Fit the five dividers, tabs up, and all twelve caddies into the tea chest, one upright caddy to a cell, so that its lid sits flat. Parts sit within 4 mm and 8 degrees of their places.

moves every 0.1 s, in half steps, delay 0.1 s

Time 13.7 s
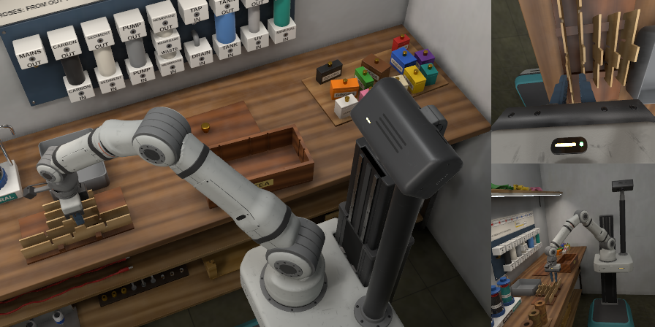C552 R375846470501600500463501593019e446733446

R498534493
R501532498
R500530500
R500518500
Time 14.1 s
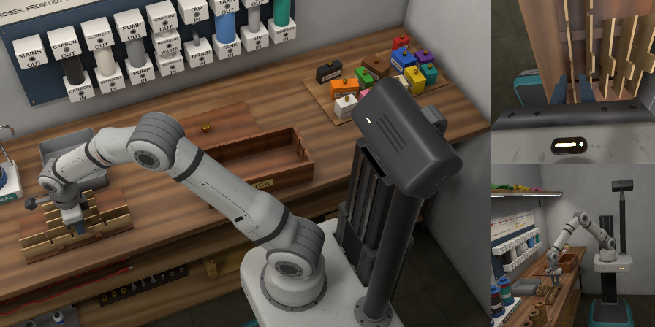C552 R374853469501600500462501592019e444736447

R500506500500500500480
hold
R500500500
hold
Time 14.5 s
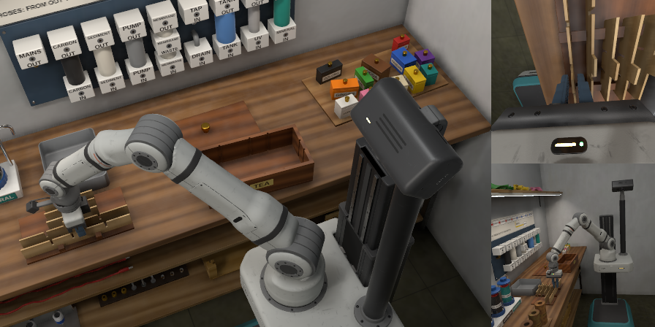C552 R374855469501600500462501592005e443737447

hold
hold
R500496500
R502480501
R502458501
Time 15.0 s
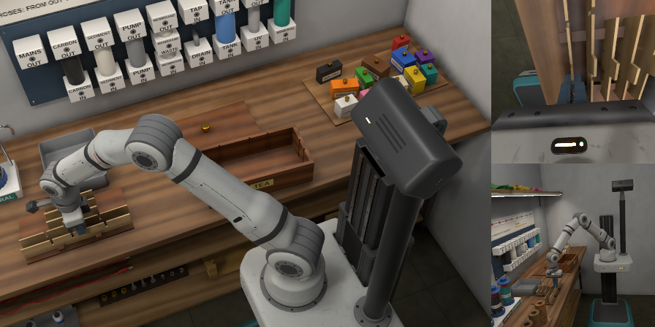C552 R374854469501600500462501592003e444736447

R503434500
R503416500
R512406505500508500500
R524406512500520500500
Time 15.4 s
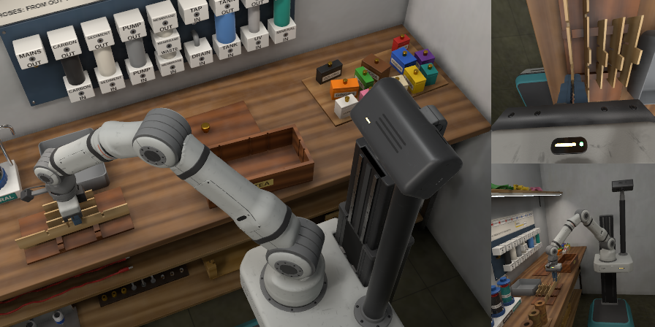C552 R375837469501600500464500593003e451729445

R543426523500536500500
R561450533500550500500
R574474539500560500500
R580488541500566500500
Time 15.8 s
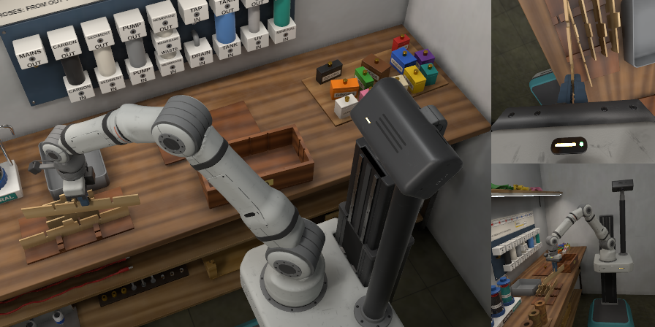C552 R387826475500600500496500600003e462720445

R582498542500568500500
R583500544498568499500
R582500545498568499500
R585500545501568498500
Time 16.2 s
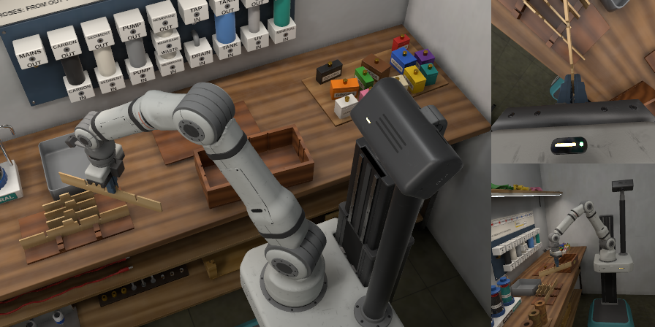C552 R404825484500600499545501589003e473714447

R583500544501570498500
R583500544501570498500
R582500545500568500500
R583500544500568500500
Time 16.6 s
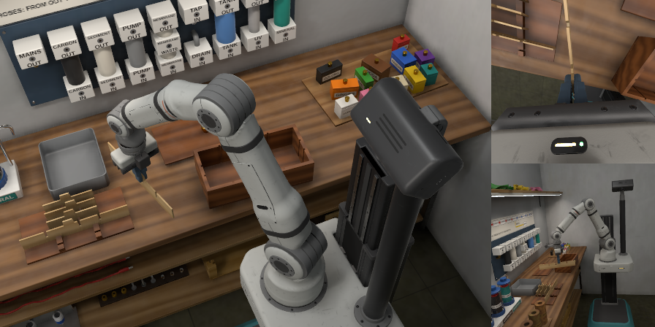C552 R422826493500600499583500556003e483711449

R583500544500570500500
R583500544501570498500
R583500544500568497500
R583500544500568500500
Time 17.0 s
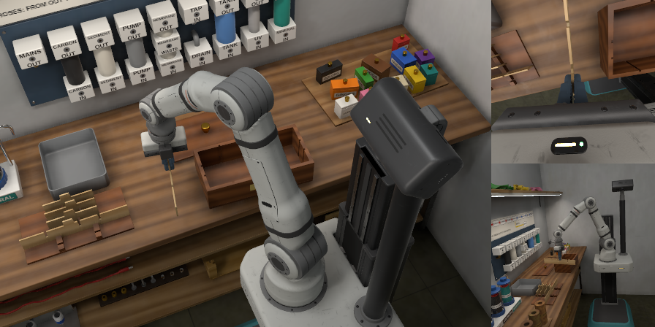C552 R440825502500600499600500509003e491708450

R583500544500568500500
R583498544501568498500
R583498544501568498500
R583500544501568498500
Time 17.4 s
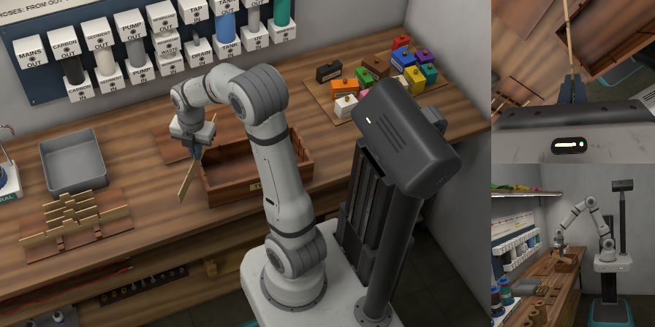C552 R457825512500600500592500460003e498707451

R583500544500570500500
R582500545498568499500
R579500543498566499500
R576504540501562498500
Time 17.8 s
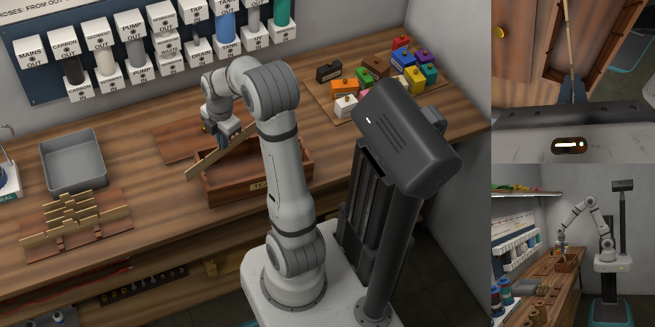C552 R475825521499600499561499421003e503707454

R567510535501556498500
R557518529501546498500
R533524520501528498500
R512526507
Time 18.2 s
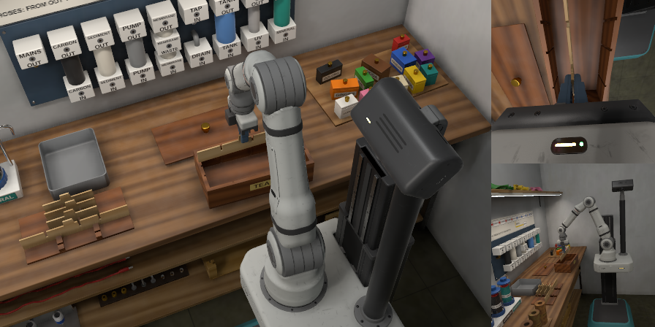C552 R486829527500600500532500405003e506708459

R500522500
R498514499
R498508499
hold
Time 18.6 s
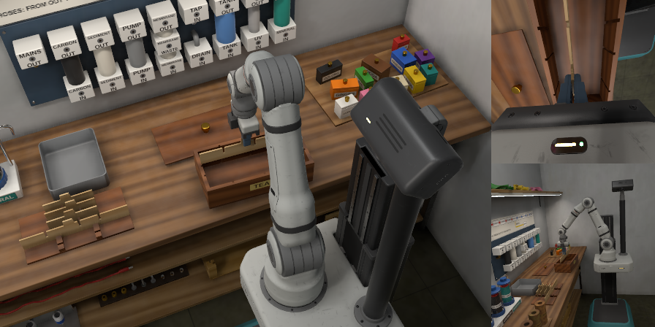C552 R487832527500600500532500405003e505709461

hold
R500498500
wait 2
R500502500
R501506498499500502500
R503510497
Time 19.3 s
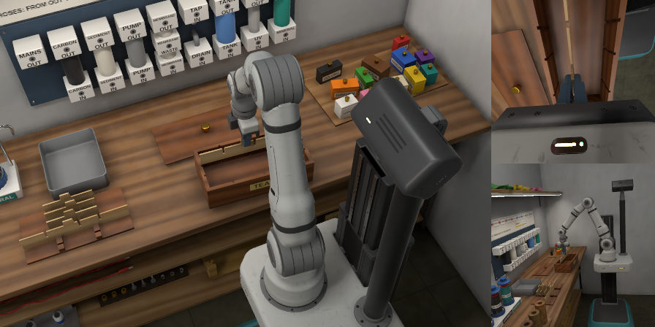C552 R486833527500600500532500405003e505709461

R503510500
R500510500
R500510500
R500508500
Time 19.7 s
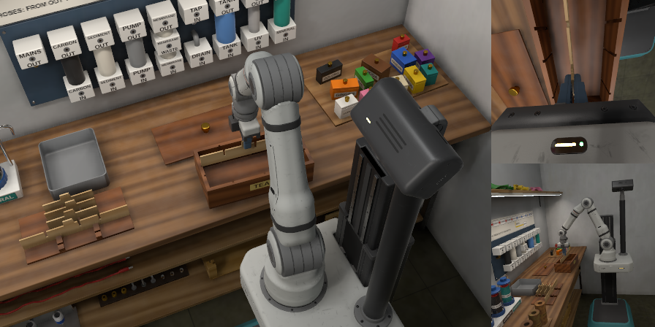C552 R487835526499600499532500405003e505710463

R500504500
hold
hold
R500508500
R498516499
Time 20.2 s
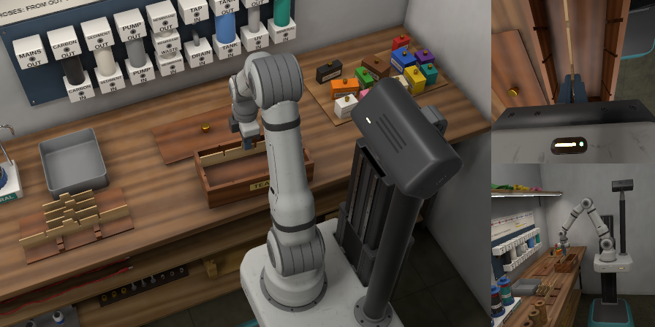C552 R487836526499600499532500405003e505710464

R498526499
R500532500
R500536500
R500536500
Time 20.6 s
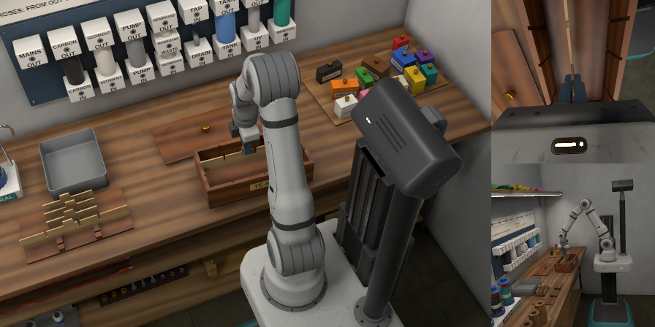C552 R487843526499600499532499405003e504713468

R500536500
R500536500
R499534502
R500530500
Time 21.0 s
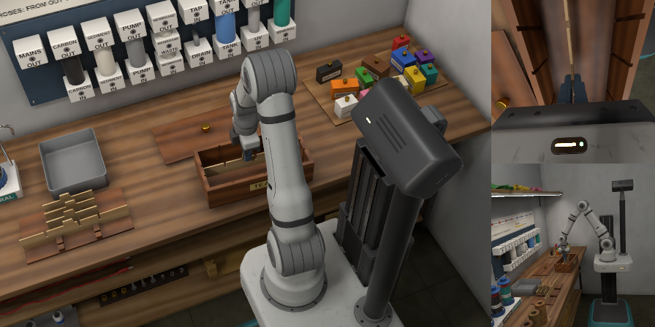C552 R487851526499600499532499405003e502716474

R500524500
R500516500
R500508500
hold
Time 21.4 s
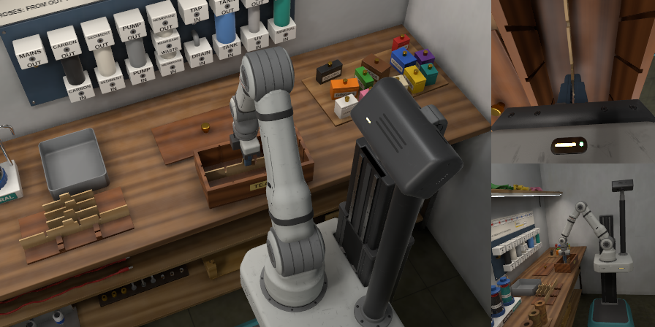C552 R487854526499600499532500405003e501717476

hold
R500500500
hold
hold
hold
R500500500500500500516
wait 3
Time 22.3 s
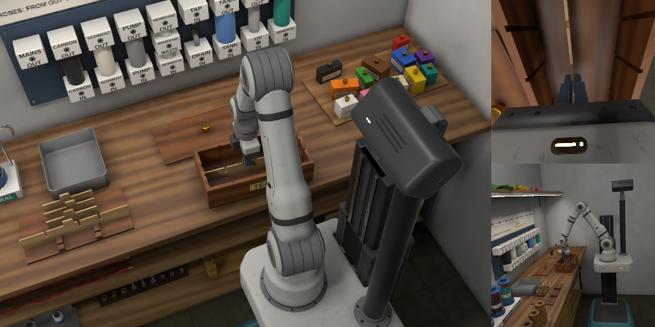C552 R487854526499600499532500405013e501717476

hold
hold
R500490500
R500468500
R498444499
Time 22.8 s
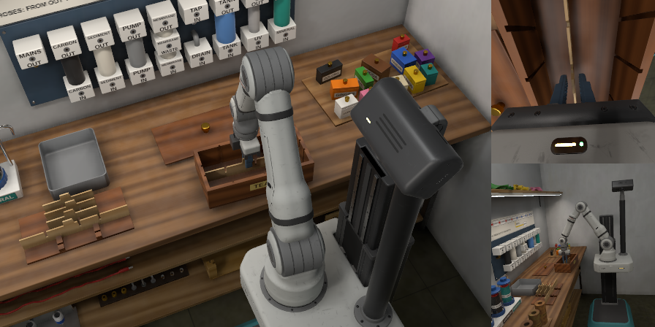C552 R487853526499600499532499405019e502716474

R494426495
R476424488
R442440475500498500500
R410464461
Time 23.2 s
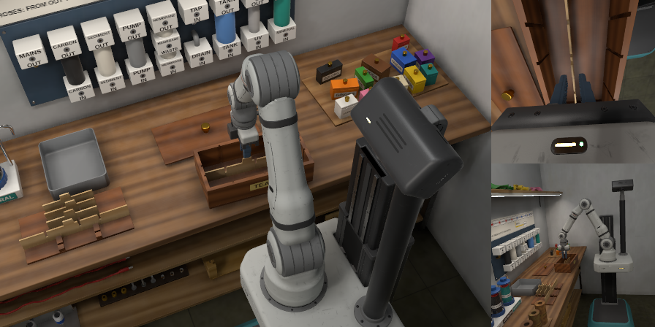C552 R483838525499600500532500405019e503710463

R392486451
R385496448500498500500
R380500447
R380502447499498502500
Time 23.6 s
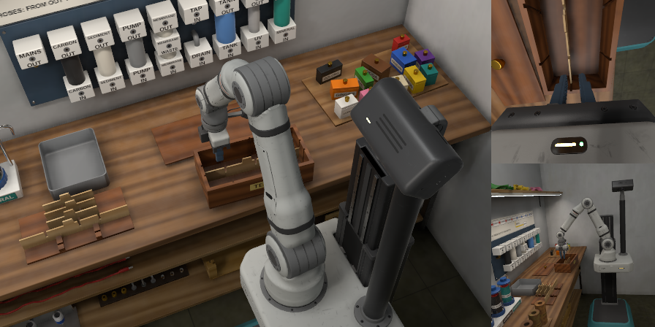C552 R461835515500600500533500406019e494710458

R380502447
R380502447499498502500
R379502445
R380504447499498502500
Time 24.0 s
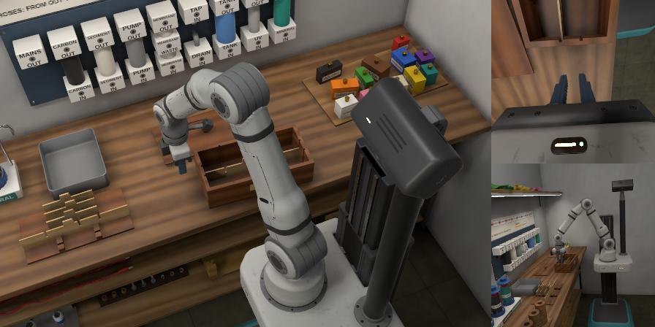C552 R436835504500600500535500406019e483713455

R380502447
R380502447499498502500
R379502445
R380502447499498502500
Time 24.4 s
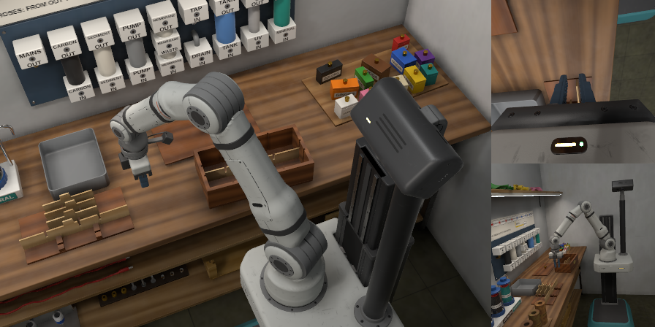C552 R411835493500600500536500407019e470718453

R380502447
R382502448500498500500
R382502448
R388504450500498503500
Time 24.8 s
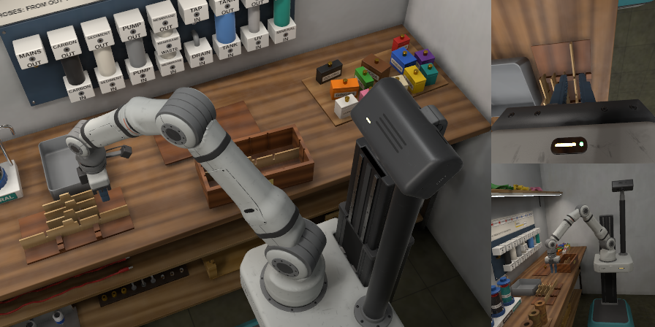C552 R386836482501600499537499407019e455727450

R399510455500498503500
R420518464
R453532479
R481536492
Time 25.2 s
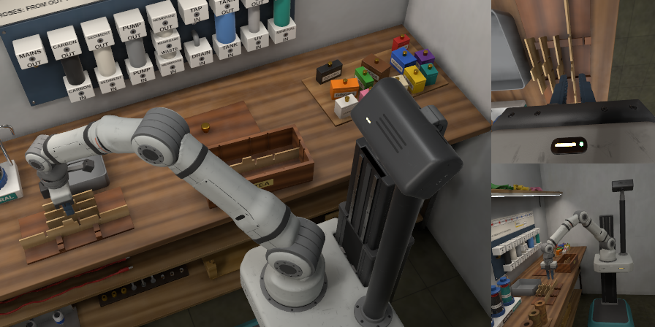C552 R366839473500600500538500408019e444736447

R497528500
R502518501
R502508501
hold
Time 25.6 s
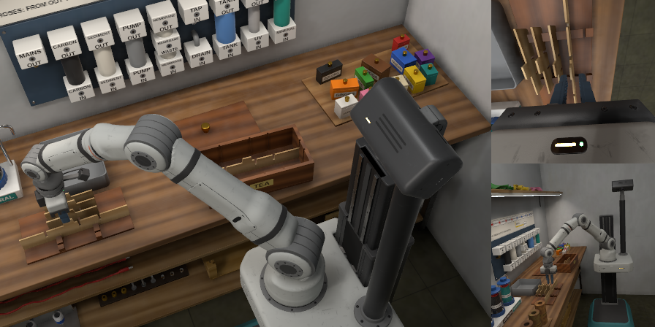C552 R365844473500600500538500408019e442738448

hold
R499516502
R499532502
R499538502
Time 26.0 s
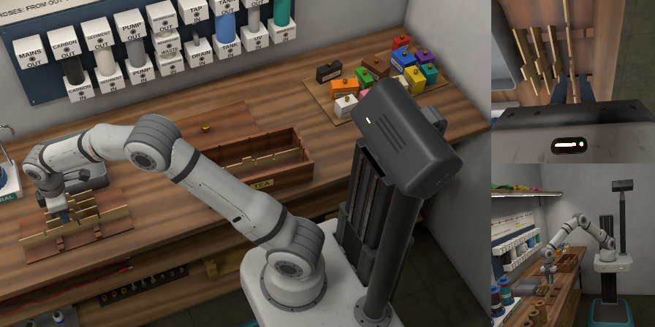C552 R365846473499600500538500408019e441740448

R499532502
R500528500
R500528500
R500518500
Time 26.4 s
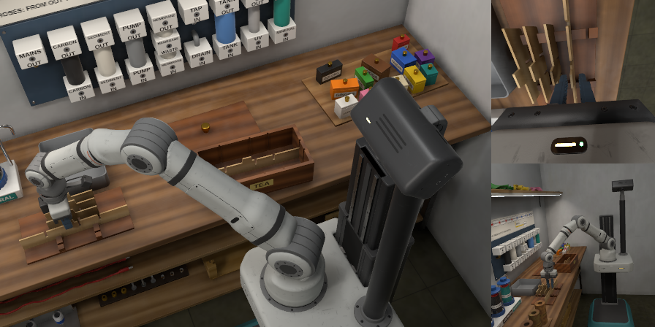C552 R365853473500600500538500408019e439743449

R500506500500500500481
hold
hold
hold
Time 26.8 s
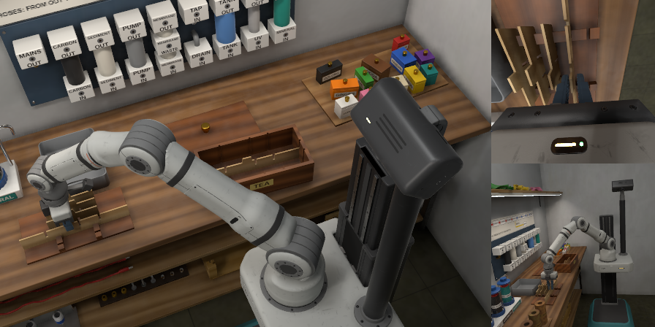C552 R365855473500600500538500408004e439743449

R500496500
R500478500
R500456500
R502432501
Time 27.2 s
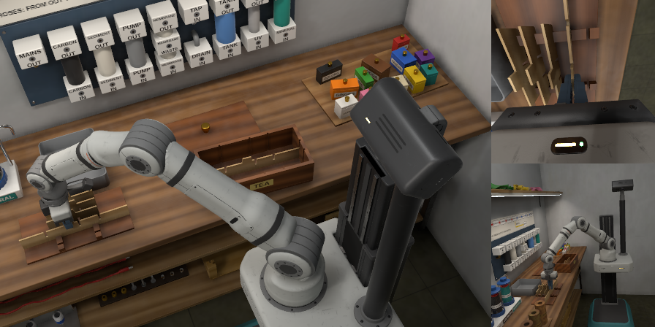C552 R365852473500600500538500408003e440741449

R504418501
R512406505
R526406509
R560424522
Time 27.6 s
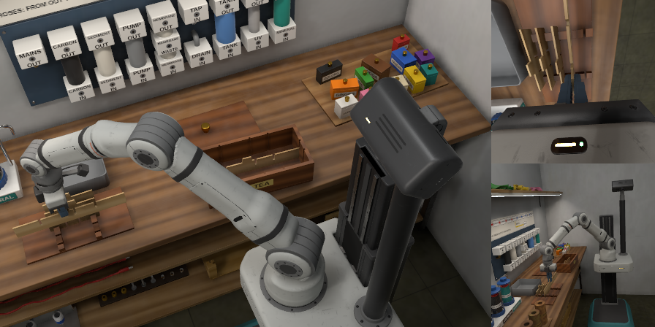C552 R366835474499600500538500408003e448732447

R591448532
R612474541500502500500
R620492543
R623500546500502497500
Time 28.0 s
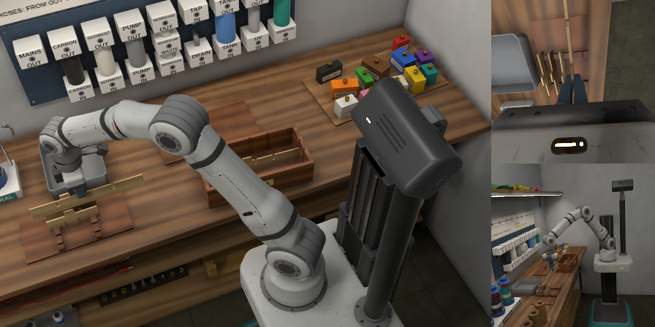C552 R386825481499600500537500407003e464720448

R623500546500502497500
R622500545
R625502544501502498500
R623500546
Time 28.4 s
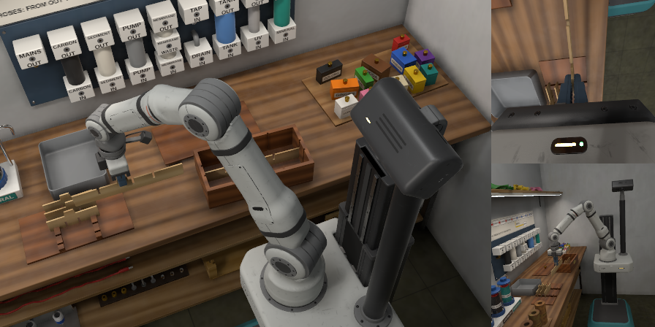C552 R408825489499600499536500407003e475714449

R623500546500502500500
R623500546
R623500546500504497500
R622500545
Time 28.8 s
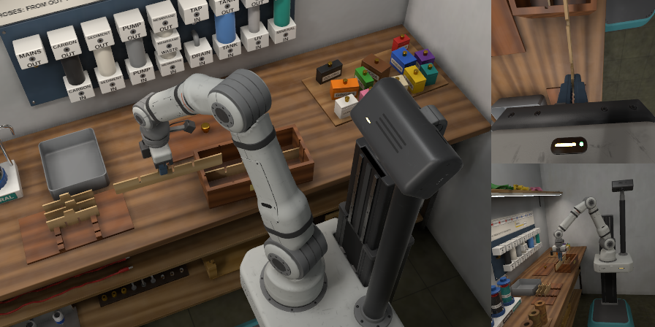C552 R438825499499600499535500406003e492708448

R620500546501502498500
R623500546
R623500546501502498500
R620502546
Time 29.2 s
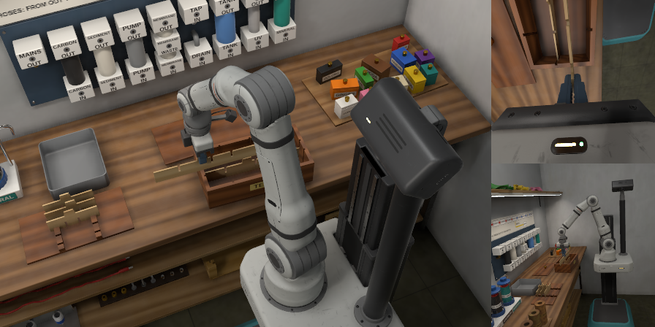C552 R460825507499600499533500406003e500706448

R613502545500502497500
R597510537
R576518530
R544524519
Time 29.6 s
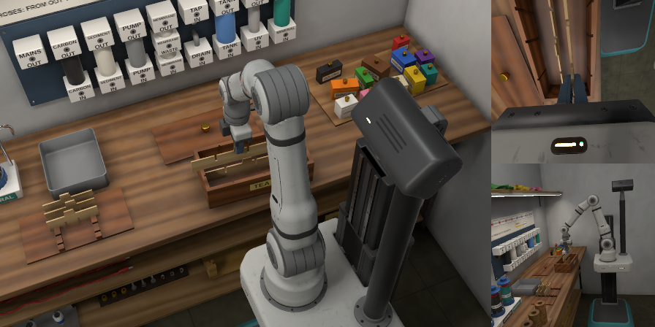C552 R486827516499600499532499405003e508706451

R516526508
R499522502
R497516500
hold
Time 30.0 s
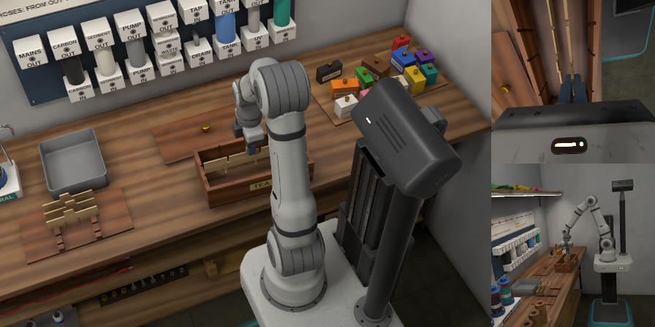C552 R489832517500600499532499405003e507707454

R500502500
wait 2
R500502500500502500500
R497506500
R497510500
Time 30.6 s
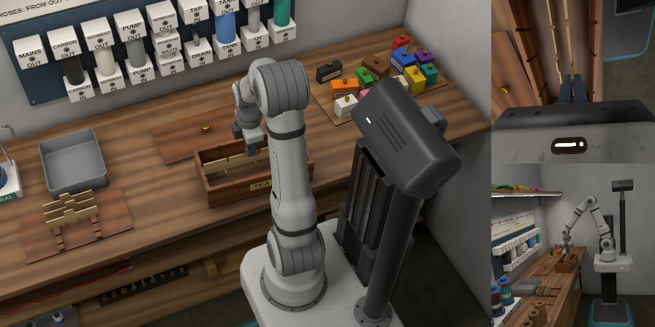C552 R489833518500600499531499405003e507707455

R500512500
R500510500
R500510500
R500508500
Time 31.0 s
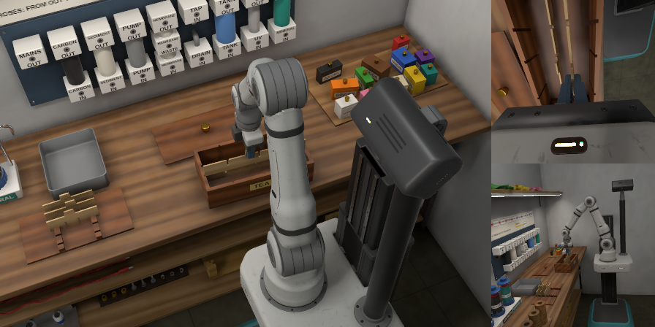C552 R489835518500600499531499405003e507708457

hold
R500500500
hold
hold
R500508500
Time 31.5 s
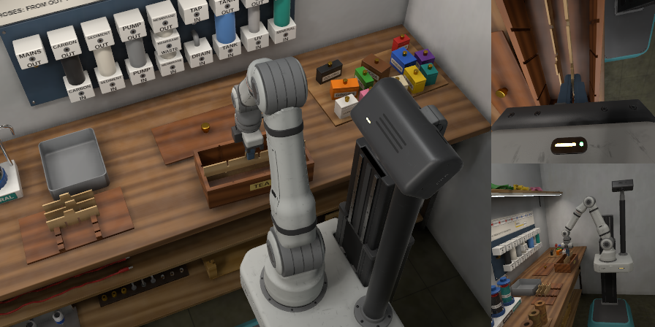C552 R489836518500600499531499405003e507708457

R500516500
R500526500
R500530500
R500534500
